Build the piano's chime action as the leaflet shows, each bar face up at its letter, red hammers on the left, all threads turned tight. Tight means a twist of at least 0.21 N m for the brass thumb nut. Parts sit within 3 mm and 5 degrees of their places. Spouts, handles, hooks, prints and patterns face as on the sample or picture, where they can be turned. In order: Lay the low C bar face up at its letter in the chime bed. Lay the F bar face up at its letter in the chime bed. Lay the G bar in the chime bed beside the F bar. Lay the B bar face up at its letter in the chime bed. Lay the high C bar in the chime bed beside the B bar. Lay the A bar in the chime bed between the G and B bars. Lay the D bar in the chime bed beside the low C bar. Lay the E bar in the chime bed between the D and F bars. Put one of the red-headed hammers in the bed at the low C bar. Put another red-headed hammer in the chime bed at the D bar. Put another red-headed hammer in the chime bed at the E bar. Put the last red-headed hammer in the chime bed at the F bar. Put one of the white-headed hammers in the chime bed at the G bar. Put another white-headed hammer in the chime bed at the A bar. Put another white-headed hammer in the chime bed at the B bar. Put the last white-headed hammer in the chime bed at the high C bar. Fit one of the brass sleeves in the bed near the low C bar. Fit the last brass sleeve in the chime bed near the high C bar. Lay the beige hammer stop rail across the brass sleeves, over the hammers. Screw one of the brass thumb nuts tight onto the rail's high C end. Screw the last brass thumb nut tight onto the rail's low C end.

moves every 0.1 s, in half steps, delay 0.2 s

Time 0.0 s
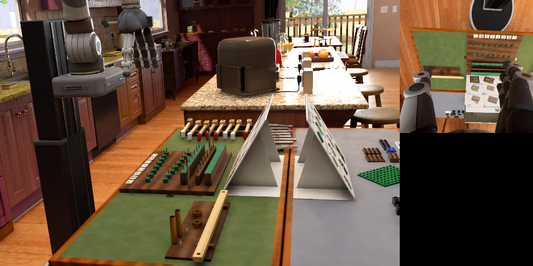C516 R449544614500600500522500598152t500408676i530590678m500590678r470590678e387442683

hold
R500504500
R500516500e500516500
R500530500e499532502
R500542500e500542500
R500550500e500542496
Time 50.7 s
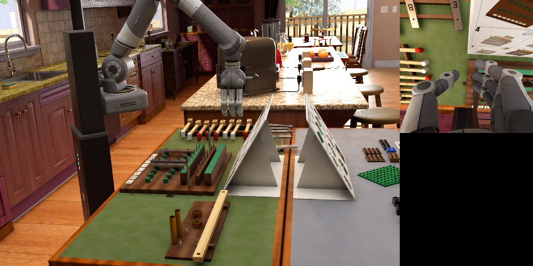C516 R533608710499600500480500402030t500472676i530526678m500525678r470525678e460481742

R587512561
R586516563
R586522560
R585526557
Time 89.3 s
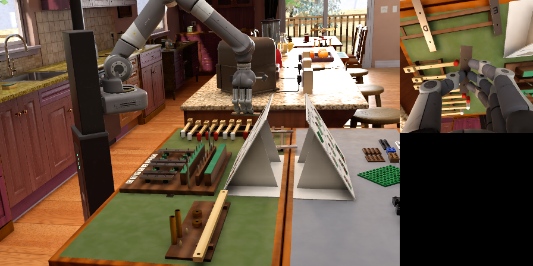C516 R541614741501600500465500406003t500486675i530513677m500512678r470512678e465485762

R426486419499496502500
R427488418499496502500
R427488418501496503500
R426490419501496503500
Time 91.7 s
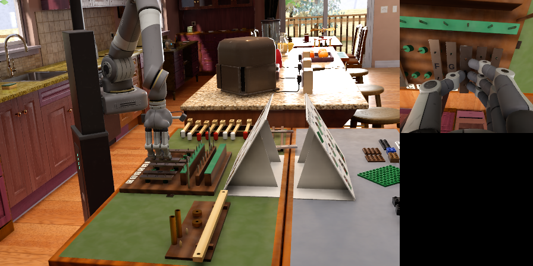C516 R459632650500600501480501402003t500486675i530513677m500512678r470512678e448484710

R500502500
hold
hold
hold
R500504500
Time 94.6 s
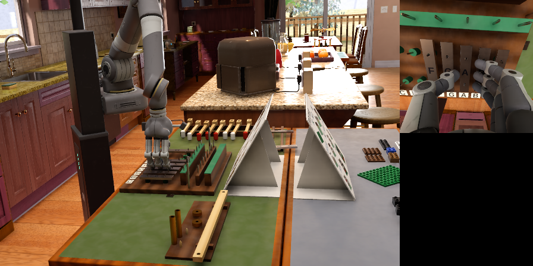C516 R459637650500600500480500402031t500473676i530527678m500527678r470527678e449486708

R549426548
R563438559
R573452566
R577464571502498501500
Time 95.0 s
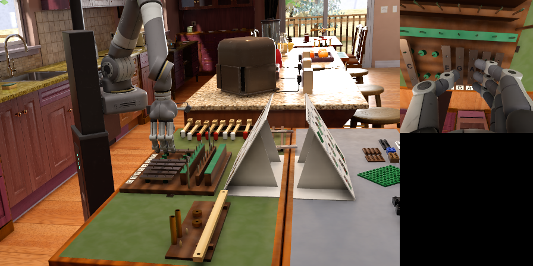C516 R466622657501600500480500402030t500472676i530526678m500526678r470526678e446479720

R579472572
R581480573
R582486574
R582490574500498500500
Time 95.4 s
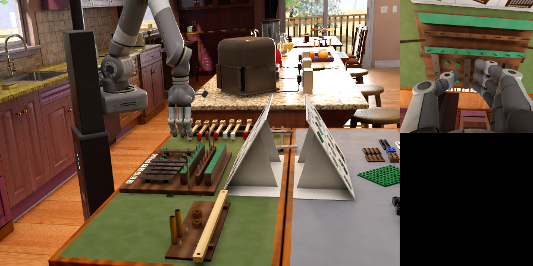C516 R484613674500600500481500402030t500472676i530526678m500526678r470526678e446475735

R580494575
R580498575
R582502574e524510523
R581504576
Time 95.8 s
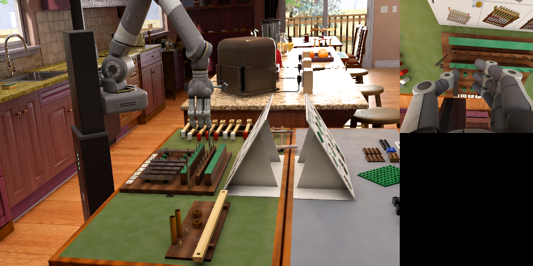C516 R500611688500600500481500402030t500472676i530526678m500526678r470526678e449475741

R580506575
R581508576
R581510576
R581510576501498498500
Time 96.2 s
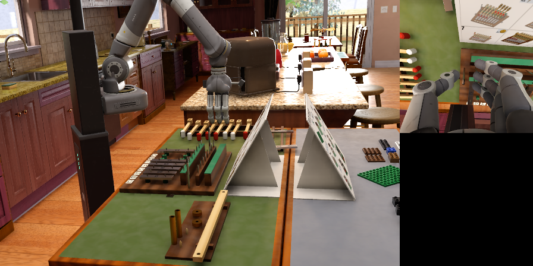C516 R518612704499600500481500402030t500472676i530526678m500526678r470526678e456478747

R581512573
R581514573
R581516573
R580518575
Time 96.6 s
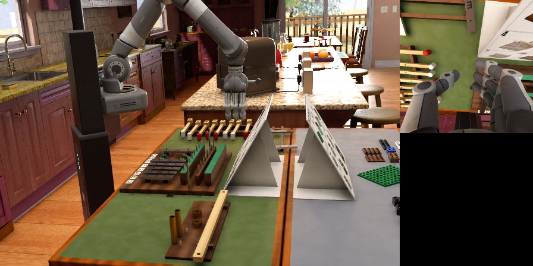C516 R536614721500600500482500402030t500472676i530526678m500526678r470526678e465484753

R580520575
R581520573
R579522572501498498500
R579524572
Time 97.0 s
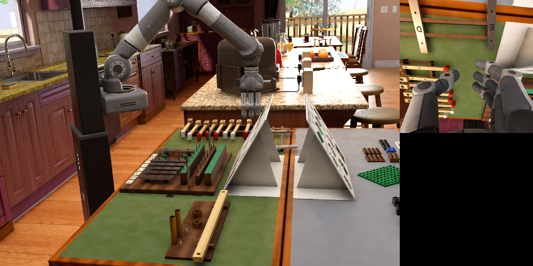C516 R554618737499600500482500402030t500472676i530526678m500526678r470526678e475494761

R579524572
R577526571
R572528568
R563528559
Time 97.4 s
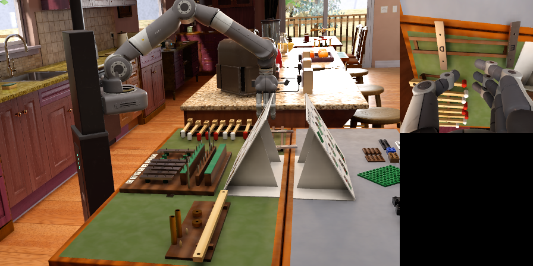C516 R571623753499600500483500401030t500472676i530526678m500526678r470526678e486508767

R551526547
R535522531
R521516516
R510510506
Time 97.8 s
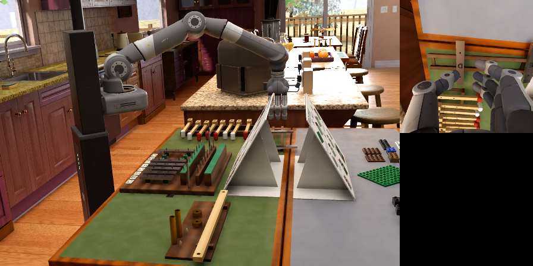C516 R586630768499600500483500401030t500472676i530526678m500526678r470526678e495526772

hold
R500500500500498500500
hold
R500500500
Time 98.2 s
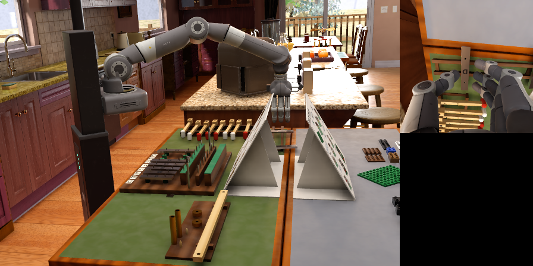C516 R588632769500600500483500401030t500472676i530526678m500526678r470526678e496528772

hold
hold
R493510501t500505500i500491500m500492500r500492500
R483522502i500489500m500490500r500489500
R476534505t500505500i500494500m500495500r500495500
